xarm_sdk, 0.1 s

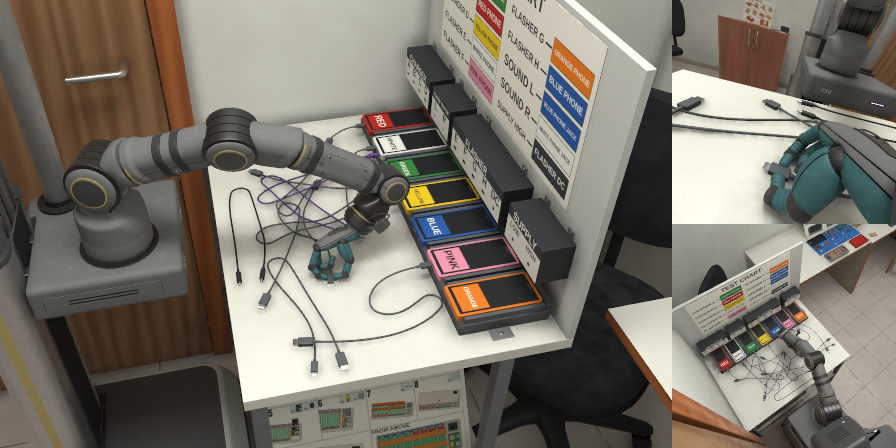R 442 -150 798, -15 -48 -87, -96 29 0, 2, tips 15 28 90, 16 48 92, 6 37 57. Base. Camera 253 -1092 1760, 16 74 -65, 97 -22 -1
arm.set_servo_cartesian([442.1, -150.3, 798.2, -179.9, -29.9, -107.1])
arm.set_gripper_position(21)
arm.move_thumb(15.3, 27.5, 90.2)
arm.move_index(15.9, 47.8, 91.5)
arm.move_middle(5.7, 36.5, 56.8)
base.move(0.0, 0.0, 0.0)

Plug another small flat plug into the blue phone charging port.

arm.set_servo_cartesian([442.2, -150.1, 810.6, -180.0, -29.9, -107.1])
arm.set_gripper_position(4)
arm.move_thumb(16.3, 39.5, 83.7)
arm.move_index(17.9, 35.8, 84.0)
arm.move_middle(5.7, 36.5, 54.8)
